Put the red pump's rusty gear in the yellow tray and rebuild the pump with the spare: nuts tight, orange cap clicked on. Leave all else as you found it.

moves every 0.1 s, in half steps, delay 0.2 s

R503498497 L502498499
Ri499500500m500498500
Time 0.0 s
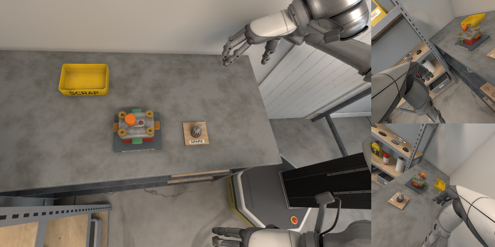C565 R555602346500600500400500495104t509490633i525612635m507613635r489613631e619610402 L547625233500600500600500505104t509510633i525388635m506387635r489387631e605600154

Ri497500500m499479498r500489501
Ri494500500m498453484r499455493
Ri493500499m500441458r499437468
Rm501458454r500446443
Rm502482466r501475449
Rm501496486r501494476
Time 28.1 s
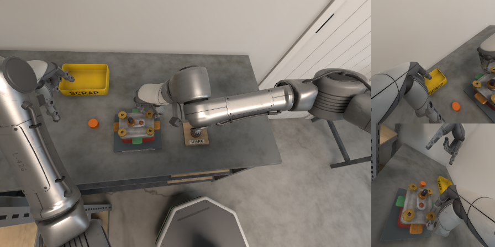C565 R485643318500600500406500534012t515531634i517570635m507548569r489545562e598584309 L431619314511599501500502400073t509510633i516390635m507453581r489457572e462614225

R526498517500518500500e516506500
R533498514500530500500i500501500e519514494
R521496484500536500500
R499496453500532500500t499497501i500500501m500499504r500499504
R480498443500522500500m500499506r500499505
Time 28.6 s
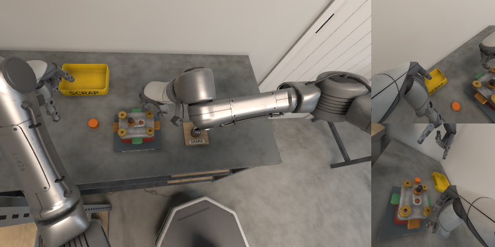C565 R490642320500600500414500550015t515530633i516574635m507548569r489545562e601587307 L431619315511599501500501400073t509510633i516390635m507453581r489457572e462613225

R463500455500510500500
R449500494i503487498r500500502
R454496532i501493499m500500501r500500501
R487498546t500501500i500499500m500500502r500500503
R519498547m500500502r500500503
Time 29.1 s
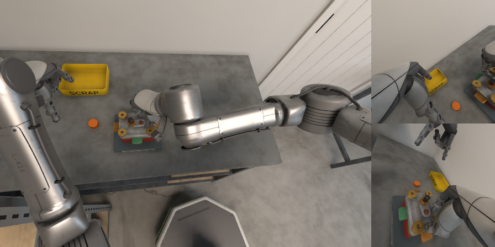C565 R480642315500600500419501559016t515527634i517572635m507547575r489544567e590590302 L431619314511599502500502400073t509510633i516390635m507453581r489457572e462613225

R538498549m500500502r500500503
R547498544t502510499m500500502e537490521
R555500502t502513499m500500502e547502515
R549498465t501505500m500500502e546514505
R518496447t500500501m500500502r500500501e512514492
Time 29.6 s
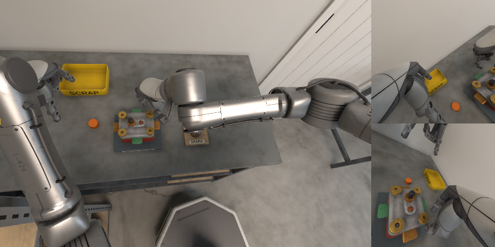C565 R488642323500600500420500559016t515528634i517573635m507547578r489544570e598589306 L431619315511599501500501400073t509510633i516390635m507453581r489457572e463613225

R485496449
R469498450t500498500i500499500
R460500458
R451500495i502487499
R454496532
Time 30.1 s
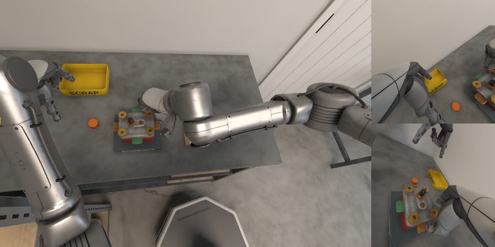C565 R485642312500600500419500559018t515528634i516578636m507547580r489544571e595592303 L431619315511599501500501400073t509510633i516390635m507453581r489457572e462613225

R487496546500500500500i500499500
R519498547
R539498551i500502500
R548498546t502509499e538490522
R556500504t502513499e550502515
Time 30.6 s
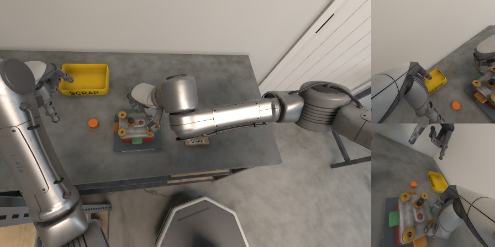C565 R481642319501600499420501559026t513517635i516573635m507547580r489544571e590589303 L431619314511599502500502400073t509510633i516390635m507453581r489457572e462613225

R549500465t501505499e548514503
R518496447t500501500
R484496448t500498500
R469498450
R460500460i502491499
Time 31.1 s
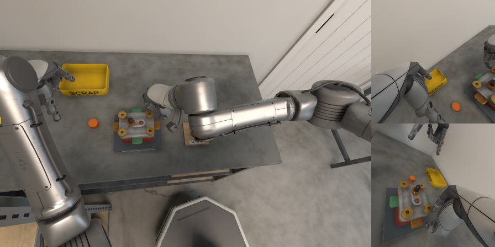C565 R490642317500600500420500560019t515529634i515582636m507547580r489544571e599591305 L431619315511599501500502400073t509510633i516390635m507453581r489457572e462613225

R451498498i502487499
R455496534
R488496545i500499500
R521498545i500501500
R539498551e528486520
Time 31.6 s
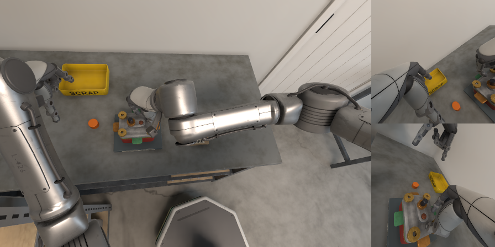C565 R479642317500600499419501559017t514526634i517572635m507547580r489544571e589589303 L431619314511599502500502400073t509510633i516390635m507453581r489457572e462613225

R549498547t501508499
R555498505t502512499i499501500
R549500465t501505500
R518498447t500501500
R484496448t500499500
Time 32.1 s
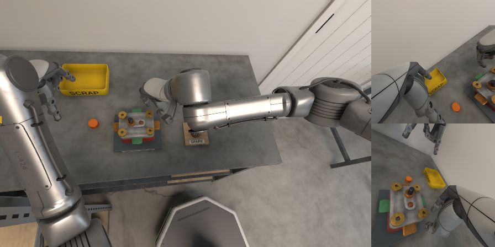C565 R490642321500600500420500559015t515529634i516573635m507547580r489544571e600590306 L431620315511599501500501400073t509510633i516390635m507453581r489457572e462613225

R468496451
R460498460i502491499
R451498498i503487499e447486493
R457496532i501494499e450474501
R488498545i500499500e481480509
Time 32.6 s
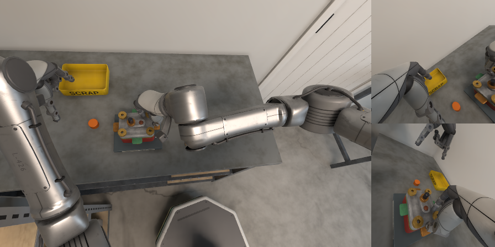C565 R482642313500600500419500559016t515528634i517574635m507547580r489544571e592591302 L431619314511599502500502400073t509510633i516390635m507453581r489457572e462613225

R521498545i499501500e515488514
R539498551
R546498547
R554500504t502512499i500501500
R549498465t501505500
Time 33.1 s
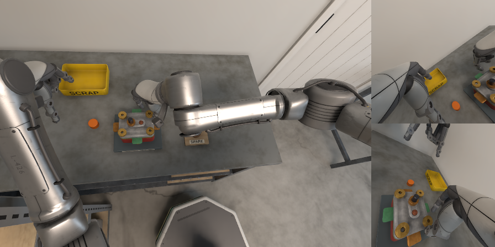C565 R485642323500600500420500559019t514525634i516573635m507547580r489544571e595588305 L431619314511599502500502400073t509510633i516390635m507453581r489457572e463613225

R519496449t500501500
R485496449t500499500
R469498450t500498500
R470500462i502492499
R484500506i502487499e481488503
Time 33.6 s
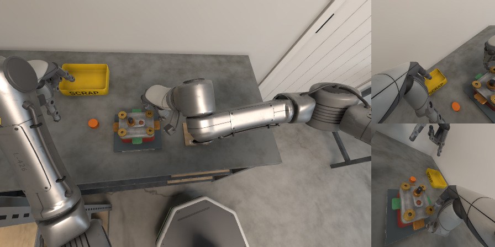C565 R487642315500600500420500560021t515528634i515584636m507547580r489544571e597592303 L431619315511599501500501400073t509510633i516390635m507453581r489457572e462613225

R497500540i501491499e492480512
R505500533i500498500
R505500512
hold
Ri499502500
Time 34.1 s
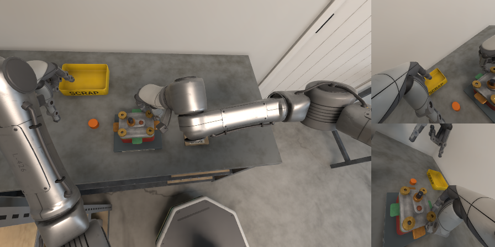C565 R485642318500600500419501559015t515527634i517572635m507547580r489544571e595590304 L431619315511599501500501400073t509510633i516390635m507453581r489457572e462613225

hold
hold
R523496512 Lt501495501i500502501
R539496517 Lt501491501i500506501
R527496495 Lt502489500i500509500
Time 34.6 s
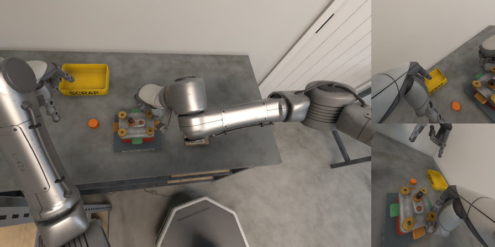C565 R486642319500600500419500559016t515527634i516574635m507547580r489544571e596590305 L431619314511599501500502400071t509509633i516390635m507453581r489457572e462613225

R504498462 Lt502489500i500510500
R481498448 Lt502490500i500510499
R467498449 Lt502490500i500510500
R451498484i502487499 Lt502489500i500510500
R447496525i502489499e443476499 Lt502489500i500510500
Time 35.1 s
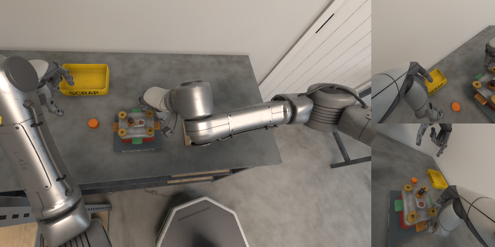C565 R486642313500600500420500559020t515527634i515581636m507547580r489544571e596592303 L431619315511599501500501400047t512492634i516406635m507453581r489457572e462613225

R476496545i501497500e470474508 Lt502489500i500511500
R512498545i500501500e506484513 Lt499500500i500502500
R535498546e527492516 Lt500496500i500505500m500500498r500500498
R546500553t501504500e534492518 Lt500502500i500502500m500500499r500500499
R551500519t502512499 Lt500498500i500505500r500500501
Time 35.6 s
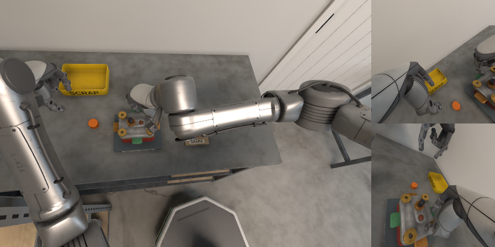C565 R482642320501600500420501559026t513518635i517573635m507547580r489544571e592588304 L431619314511599502500502400031t513482634i516417635m507453580r489457571e462613225

R556500475 Lt501497500m500500501r500500501
R529498451t501502500 Lt500498500
R492494448t500499500 Lt500493499i500507499m500500499r500500498
R471496451 Lt500499500i499500500m500500501r500499500
R464498452 Lt500498500i500502500m500500501r500499500
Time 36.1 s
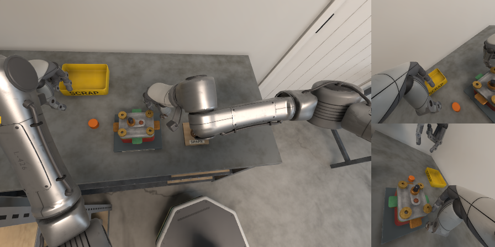C565 R490642318500600500420500560018t515529634i515579636m507547580r489544571e600591305 L431619315511599501500501400024t514478634i517422635m507453580r489457571e462613225

R454500484i502487499 Lt500501500i500497500m500500501r500500501
R449498523i501490499
R474496544i500498500e470476508
R511496546i500501500e506482516
R535498546e527488519
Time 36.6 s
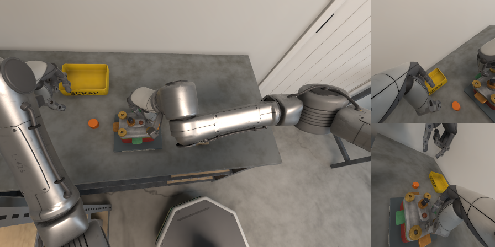C565 R479642316501600500419501559015t515527634i517571635m507547580r489544571e589589302 L431619314511599502500502400023t514477634i516422635m507453580r489456571e462613225

R547498554i500502500
R554498519t502512499
R556500475t502509499
R529498451t500502500
R492496448
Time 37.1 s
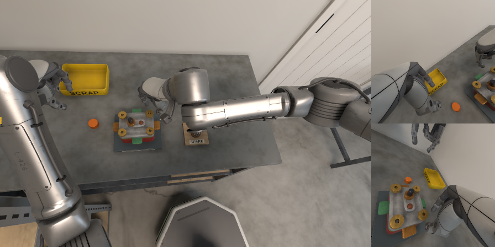C565 R490642322500600500419500559016t515528634i517574635m507547580r489544571e600590306 L431620315511599501500501400024t514477634i516422635m507453580r489456571e463613225

R471496451t500498500
R462498451i502494499
R453498483i502487499
R450498525i501491499e445476498
R476496545i500498500e471474509
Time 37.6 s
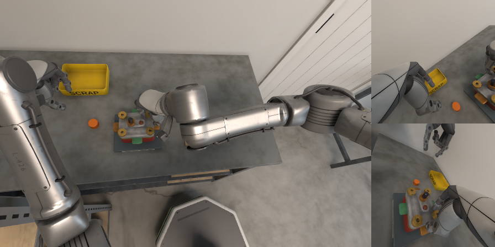C565 R483642312500600500419500559016t515528634i517574635m507547580r489544571e593592302 L431619314511599501500502400024t514477634i516422635m507453580r489456571e462613225

R511498546i500501500
R535498546
R547498554
R552498521t502512499
R556500475t501508499
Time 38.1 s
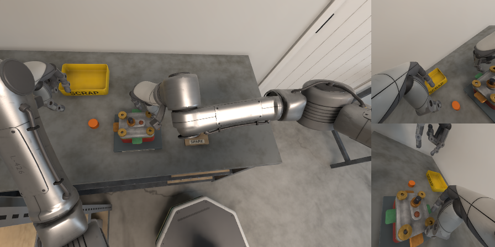C565 R484641323500600500420500560021t514522635i517573635m507547580r489544571e594588305 L431619314511599502500502400024t514477634i516422635m507453580r489456571e462613225

R529498451t500502500
R495496449t500499500
R472496450e465502488
R462498451e460500487
R459500477i502487499
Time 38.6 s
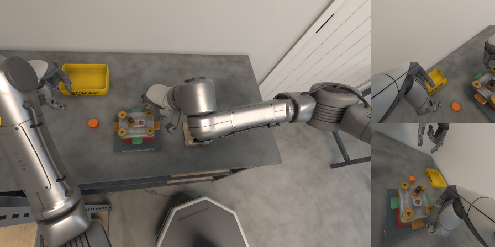C565 R488641316500600500420500560021t515528634i514585636m507547580r489544571e598591304 L431619315511599501500501400024t514477634i516422635m507453580r489456571e462613225

R461498516i501490499
R479496542i500498500
R502496554i500501500
R522498553
R536498551
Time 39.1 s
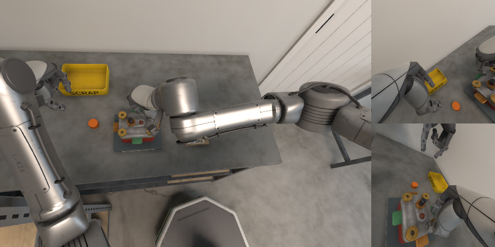C565 R480641318500600499419501559022t514521635i517572635m507547580r489544571e591589303 L431619314511599502500502400024t514477634i516422635m507453580r489456571e462613225

R544500517t502514499
R545500479t502509499e543508507
R530498452t500502500
R505494442t500499500
R483496444t500498500
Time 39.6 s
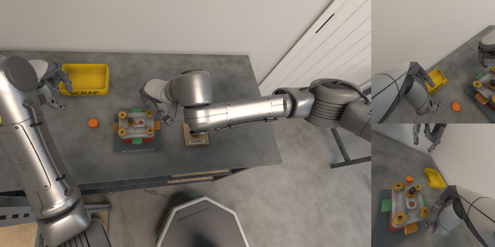C565 R490642320500600500419500559014t515530634i517573635m507547580r489544571e600590306 L431619315511599501500501400024t514477634i516422635m507453580r489456571e462613225

R471500451
R479502491i502487499
R493502535i501491499
R501500541i500498500
hold
